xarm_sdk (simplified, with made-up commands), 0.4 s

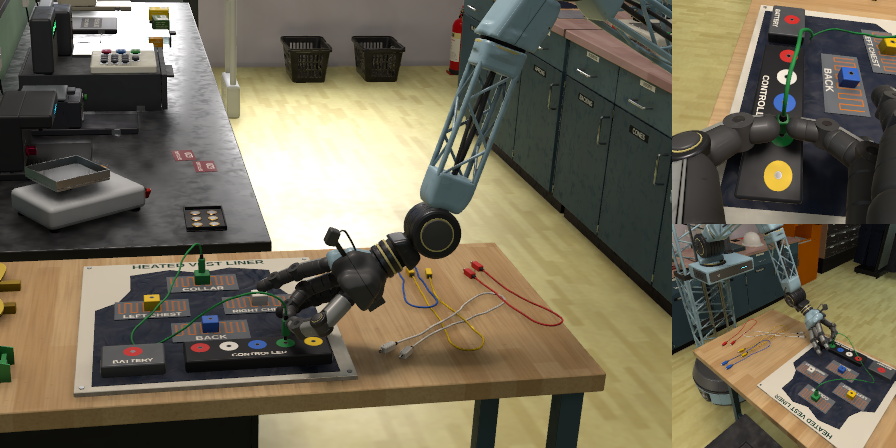R 916 45 929, 84 1 -54, 3 -100 3, 5, tips 0 -16 158, 30 94 177, 0 12 160, -30 94 176. Base. Camera 1180 1562 1701, -20 -91 -36, -98 20 4
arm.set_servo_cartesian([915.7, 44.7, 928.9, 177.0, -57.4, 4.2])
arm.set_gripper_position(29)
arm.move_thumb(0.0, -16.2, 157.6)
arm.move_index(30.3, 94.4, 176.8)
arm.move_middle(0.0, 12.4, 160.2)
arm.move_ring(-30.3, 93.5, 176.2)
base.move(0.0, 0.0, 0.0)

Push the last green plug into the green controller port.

arm.set_servo_cartesian([915.2, 44.4, 920.4, 177.0, -57.3, 4.2])
arm.set_gripper_position(0)
arm.move_thumb(0.0, -9.8, 153.6)
arm.move_index(30.3, 94.2, 176.9)
arm.move_middle(0.0, 2.3, 154.9)
arm.move_ring(-30.3, 93.0, 176.5)
